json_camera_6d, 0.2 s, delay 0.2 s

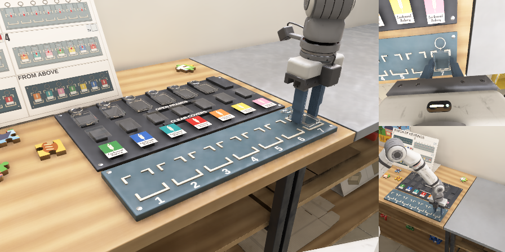R 237 -25 693, -1 87 50, 82 -28 51, 39. Camera 317, 2 -88 -47
{"arm": {"position": [0.237, -0.025, 0.693], "rotation": [-0.578, -0.414, 0.703, 0.816, -0.279, 0.506], "gripper": 0.039}}

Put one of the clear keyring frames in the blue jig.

{"arm": {"position": [0.236, -0.021, 0.692], "rotation": [-0.578, -0.415, 0.703, 0.816, -0.279, 0.506], "gripper": 0.037}}
